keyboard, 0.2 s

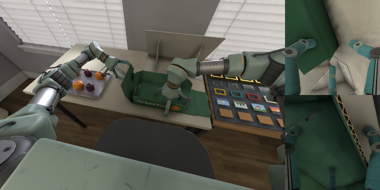R 143 511 328, 0 100 2, -96 1 -28, 142, tips 0 -82 147, 71 41 146, -71 41 147. L -92 460 498, 80 51 -30, -55 84 -3, 83, tips 0 50 146, 43 -24 147, -43 -25 146. Base. Head 12 54. Camera 525, 0 81 59, 100 0 0

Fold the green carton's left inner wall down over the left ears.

R> x9 L> d27 r2 w4 k8 q2 l1
